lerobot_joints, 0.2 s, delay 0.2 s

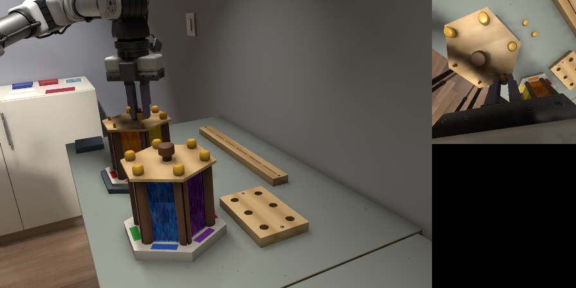R joints -64 102 80 128 74 90 52, 606 -11 178, -1 0 -100, 89 -45 -1, 16. Torso joints 627. Base. Camera 551 -798 388, 25 90 -35, 96 -29 -5
{"j1.pos": -64.2, "j2.pos": 102.5, "j3.pos": 80.1, "j4.pos": 127.9, "j5.pos": 73.9, "j6.pos": 90.2, "j7.pos": 52.0, "grip.pos": 15, "t1.pos": 627.3, "forward.pos": 0.0, "left.pos": 0.0, "turn_left.pos": 0.0}

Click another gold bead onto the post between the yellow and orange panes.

{"j1.pos": -64.0, "j2.pos": 102.2, "j3.pos": 80.7, "j4.pos": 127.9, "j5.pos": 74.4, "j6.pos": 89.8, "j7.pos": 52.0, "grip.pos": 0, "t1.pos": 627.3, "forward.pos": 0.0, "left.pos": -0.1, "turn_left.pos": 0.0}
